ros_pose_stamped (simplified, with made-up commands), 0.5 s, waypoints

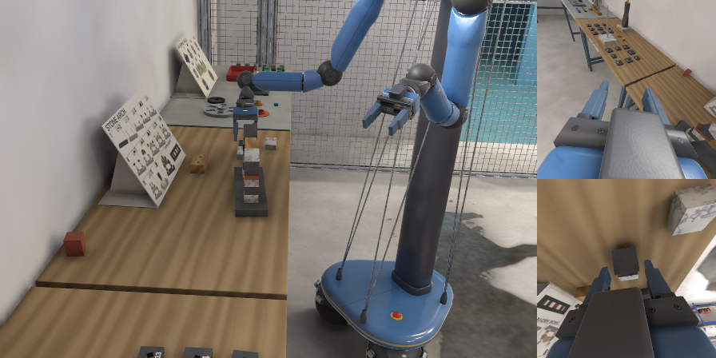R 514 -373 58, 16 30 -94, -87 49 1, 62. L 511 391 366, 86 35 -37, 38 -93 0, 62. Base. Camera 1339 1346 796, -43 -79 -43, -88 46 3
right_pose: {position: {x: 0.5136, y: -0.3734, z: 0.0582}, orientation: {x: -0.495, y: 0.851, z: 0.092, w: 0.150}}
right_gripper: {position: 0.0617}
left_pose: {position: {x: 0.5106, y: 0.3906, z: 0.3663}, orientation: {x: -0.813, y: -0.159, z: -0.549, w: 0.109}}
left_gripper: {position: 0.0623}
base: {forward: 0.0000, left: 0.0000, turn_left: 0.000}

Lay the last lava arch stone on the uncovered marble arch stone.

right_pose: {position: {x: 0.5138, y: -0.3733, z: 0.0389}, orientation: {x: -0.495, y: 0.851, z: 0.089, w: 0.149}}
right_gripper: {position: 0.0347}
left_pose: {position: {x: 0.5105, y: 0.3905, z: 0.3664}, orientation: {x: -0.813, y: -0.159, z: -0.549, w: 0.109}}
base: {forward: 0.0001, left: 0.0001, turn_left: 0.000}
